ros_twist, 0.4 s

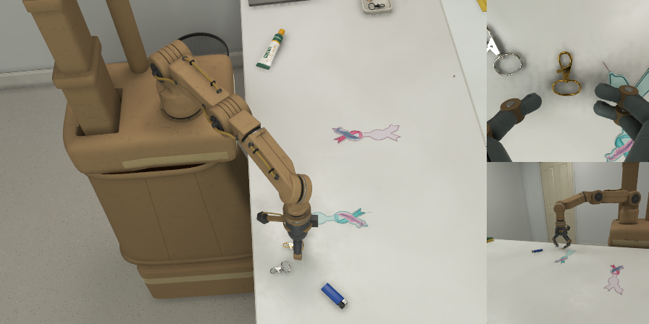R 322 -365 17, 2 -4 -100, 14 99 -4, 47, tips 0 -31 111, 10 30 110, -10 30 110. Camera 285 -999 1310, -5 56 -83, 100 -4 -9

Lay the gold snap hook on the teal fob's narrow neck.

twist: {linear: {x: 0.001, y: 0.000, z: -0.004}, angular: {x: 0.00, y: 0.00, z: -0.01}}
gripper: {position: 0.044}
thumb: {thumb_x: 0.000, thumb_y: -0.005, thumb_z: -0.008}
index: {index_x: 0.000, index_y: -0.002, index_z: 0.001}
middle: {middle_x: 0.000, middle_y: -0.002, middle_z: 0.001}
